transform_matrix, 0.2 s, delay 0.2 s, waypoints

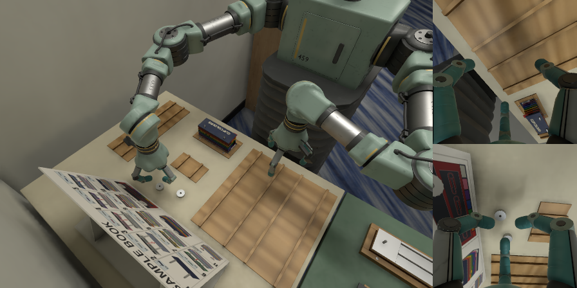R 625 -196 52, -1 0 -100, -93 38 1, 38, tips 0 -27 133, 23 13 132, -24 14 132. L 351 72 103, 0 0 -100, 100 4 0, 110, tips 0 63 147, 55 -31 147, -54 -32 147. Base. Camera 820 204 708, -49 -41 -77, -65 76 1
right matrix: -0.377 -0.926 -0.009 0.625 -0.926 0.377 0.003 -0.196 0.001 0.009 -1.000 0.052; gripper: 0.038; thumb: 0.000 -0.027 0.133; index: 0.023 0.013 0.132; middle: -0.024 0.014 0.132
left matrix: -0.045 0.999 -0.003 0.351 0.999 0.045 -0.005 0.072 -0.005 -0.003 -1.000 0.103; gripper: 0.110; thumb: 0.000 0.063 0.147; index: 0.055 -0.031 0.147; middle: -0.054 -0.032 0.147
base: 0.000 0.000 0.000

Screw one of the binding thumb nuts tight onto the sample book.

right matrix: -0.401 -0.916 -0.001 0.633 -0.916 0.401 0.000 -0.192 0.000 0.001 -1.000 0.037
left matrix: -0.035 0.999 0.000 0.350 0.999 0.035 0.003 0.074 0.003 0.001 -1.000 0.103; gripper: 0.111; thumb: 0.000 0.064 0.147; index: 0.055 -0.032 0.147; middle: -0.055 -0.032 0.147
base: 0.000 0.001 0.000
